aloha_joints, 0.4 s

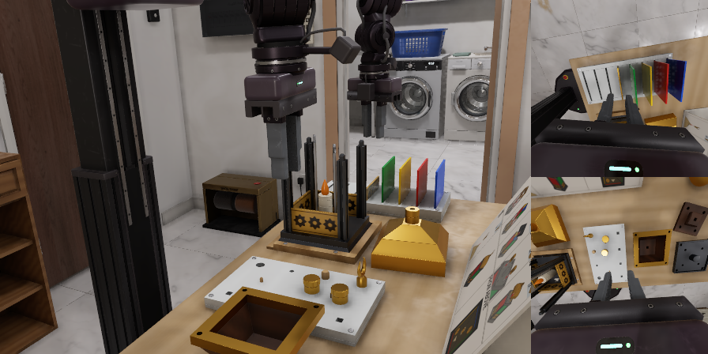R joints 88 48 -112 91 -67 -2 -47, 492 -264 207, 0 0 -100, 0 -100 0, 28. L joints 77 45 -109 90 -62 -9 30, 465 241 143, 0 0 -100, 97 -25 0, 21. Torso joints 945. Base. Camera 758 -798 376, -47 83 -29, 88 47 -6
[1.349, 0.792, -1.902, 1.570, -1.076, -0.153, 0.517, 0.19, 1.535, 0.833, -1.947, 1.592, -1.164, -0.037, -0.812, 0.25, 0.945, 0.000, 0.000, 0.000]

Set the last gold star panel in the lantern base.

[1.200, 0.706, -1.923, 1.364, -0.933, -0.165, 0.625, 0.19, 1.534, 0.833, -1.947, 1.591, -1.162, -0.038, -0.812, 0.25, 0.946, 0.000, 0.000, 0.000]
